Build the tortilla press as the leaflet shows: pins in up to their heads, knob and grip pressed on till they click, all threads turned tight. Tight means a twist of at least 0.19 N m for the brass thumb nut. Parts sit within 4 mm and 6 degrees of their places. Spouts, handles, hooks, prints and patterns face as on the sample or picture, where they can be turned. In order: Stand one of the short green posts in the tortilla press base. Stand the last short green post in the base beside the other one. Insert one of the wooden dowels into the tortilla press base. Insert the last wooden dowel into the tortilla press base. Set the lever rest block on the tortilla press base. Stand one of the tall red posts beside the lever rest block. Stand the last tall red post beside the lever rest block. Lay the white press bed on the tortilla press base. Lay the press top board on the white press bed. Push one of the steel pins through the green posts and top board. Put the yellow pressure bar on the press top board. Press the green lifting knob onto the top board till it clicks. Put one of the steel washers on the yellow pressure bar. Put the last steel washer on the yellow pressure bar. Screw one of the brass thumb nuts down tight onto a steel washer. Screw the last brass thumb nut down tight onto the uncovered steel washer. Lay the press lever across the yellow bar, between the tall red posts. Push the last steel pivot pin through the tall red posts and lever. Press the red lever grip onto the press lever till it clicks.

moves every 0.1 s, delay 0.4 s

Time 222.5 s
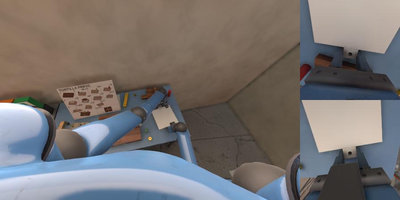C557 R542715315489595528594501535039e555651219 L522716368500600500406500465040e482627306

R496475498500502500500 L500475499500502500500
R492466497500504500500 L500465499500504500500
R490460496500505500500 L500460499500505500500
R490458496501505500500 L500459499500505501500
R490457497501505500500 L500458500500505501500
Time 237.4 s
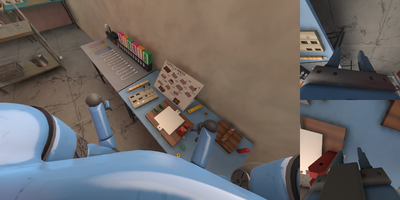C557 R586696303503599515590503457045e548651224 L418670335492597522406499466052e446652256

R551493495497510501500
R551492494497511501500
R551492494497511501500
R551492495497510501500
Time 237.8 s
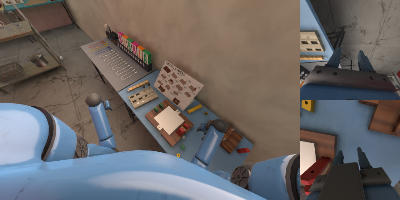C557 R600695302502599512586504449045e550652231 L418670335492597522406500466052e446652256

R550493495497510500500
R550495495497510500500
R550500495497510501500
R548505495497510501500
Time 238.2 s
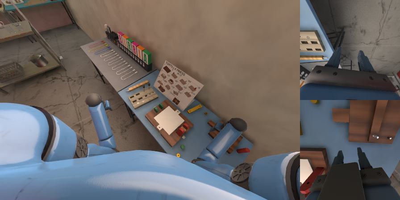C557 R623691299501600507576504435045e561652243 L418670335492597522406499466052e446652256

R536513496497508501500
R521519498498506500500
R509513499499504499500
hold
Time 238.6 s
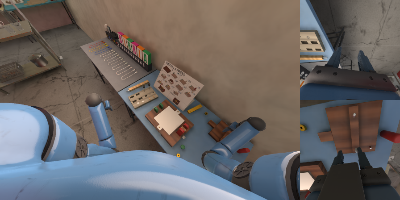C557 R646690297500600503565502424045e578648252 L418670335492597522406500466052e446652256

R499500500
hold
R500501501
R501507506500498500500
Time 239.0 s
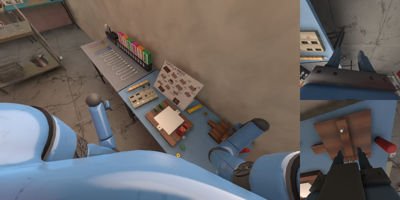C557 R654696296500600500559500419045e586644255 L418670335491597522406499466052e446652256

R501513509500497500500
R501518507
R501520503
R500519501
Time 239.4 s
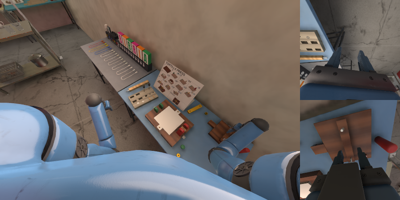C557 R654697297500600500559500419045e586644255 L418670335491597522406499466052e446652256

R499516500
R499512500
R500508499
R500504500
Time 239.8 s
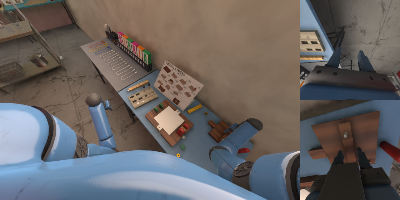C557 R655705299500600500561500421045e587643256 L418670335491597522406499466052e446652256

R500501500
hold
R500499500500500500460
R500499500500500500460
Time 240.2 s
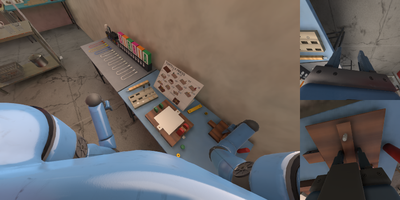C557 R655710299500600500561500421045e587643257 L418670335491597522406499466052e446652256

R500500500500500500460
hold
R500500500500500500462
hold
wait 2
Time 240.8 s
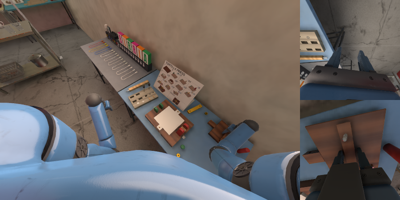C557 R654710299500600500561500421037e587643257 L418670335491597522406499466052e446652256

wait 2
R500492500
R498483500
R488470504
R476459507
R467458513501500499500
R461463519502500498500
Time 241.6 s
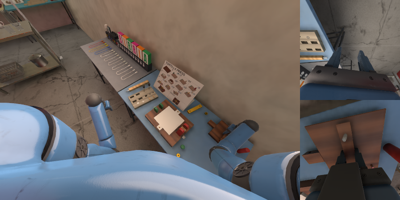C557 R654710299500600500561500421029e587643256 L418670335491597522406499466052e446652256

R460467524503500497500
R462469528505499497500
R462470530506499497500
R462471531506500497500
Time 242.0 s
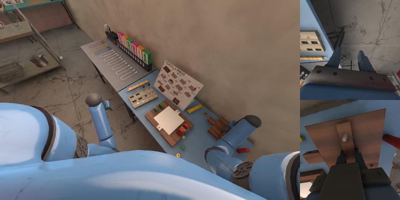C557 R645695302501600500561500421029e580646255 L418670335491597522406499466052e446652256

R461472531506500497500
R460472531507499497500
R459473531507499498500
R458475531507500499500
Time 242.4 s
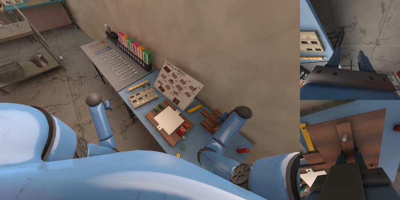C557 R628682314506600506562501421029e572648255 L418670335491597522406499466052e446652256

R457476530507500500500
R455478528507499501500
R452481525507499502500
R449484521507499502500
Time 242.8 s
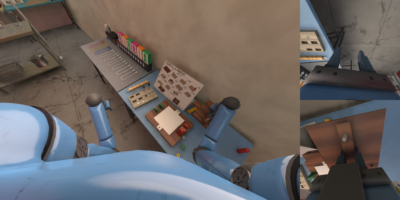C557 R611671328510598515562506422029e567649257 L418670335491597522406499466052e446652256

R447489515505499503500
R445494509503499504500
R444501501501499504500
R446508493499499504500
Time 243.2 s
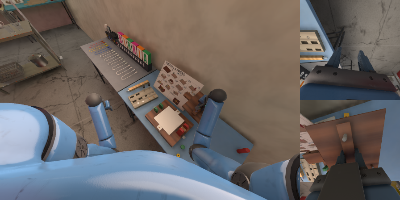C557 R590663340509597524562514423029e562648261 L418670335491597522406499466052e446652256

R450516486496499504500
R454523481495499504500
R460530478494499503500
R467533478493499502500
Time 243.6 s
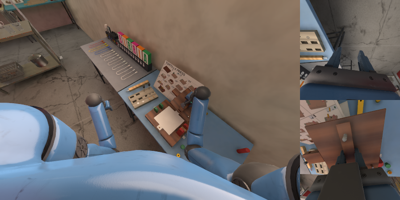C557 R567662344504596528562520424029e557649260 L418670335491597522406499466052e446652256

R480527483492500501500
R491518490491500500500
R495514494490500499500
R496513495491500499500
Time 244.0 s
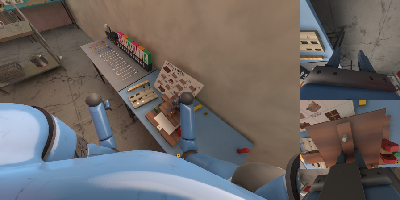C557 R546673337499598521562517423029e553651253 L418670335491597522406499466052e446652256

R498506496
R499499498499500500500
hold
R500497499
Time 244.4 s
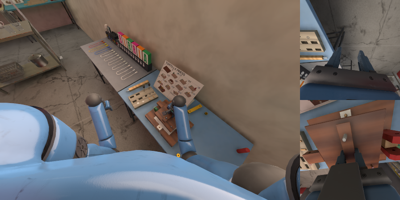C557 R540684331499600506562505422029e551651253 L418670335491597522406499466052e446652256

hold
hold
R499499500500499500500
R498500499498499500500
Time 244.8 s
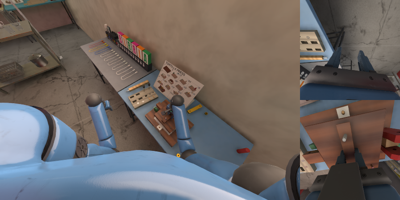C557 R540686330500600502562501422029e551650254 L418670335491597522406499466052e446652256

R498501499498499500500
R499502499
R500503499
R500503499
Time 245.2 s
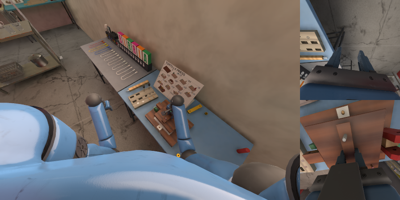C557 R540686330500600502563501422029e551650253 L418670335491597522406499466052e446652256

R500503500
R500503500
R500503499
R499502499
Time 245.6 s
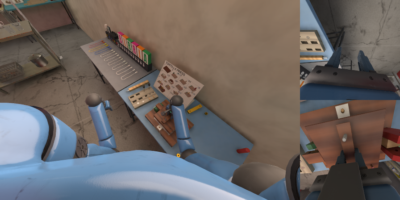C557 R539688330500600500563500423029e551650254 L418670335491597522406499466052e446652256

R499502499
R500503499
R500503499
R500503500
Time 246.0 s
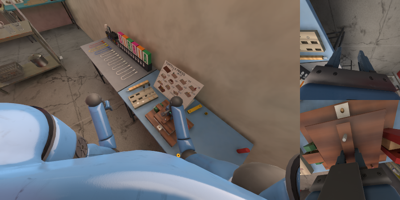C557 R539691330500600500563500423029e551650253 L418670335491597522406499466052e446652256

R500503500
R500502499
R499502499
R499503500
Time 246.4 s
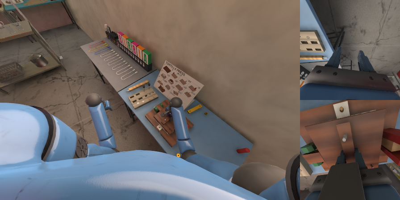C557 R539693330500600500563500423029e551651253 L418670335491597522406499466052e446652256

R500503499
R500502499500499501500
R499502499
R499500499
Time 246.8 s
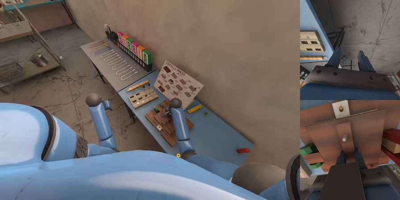C557 R539696330500600500563500422029e551651252 L418670335491597522406499466052e446652256

hold
R499497499500500500500
hold
hold
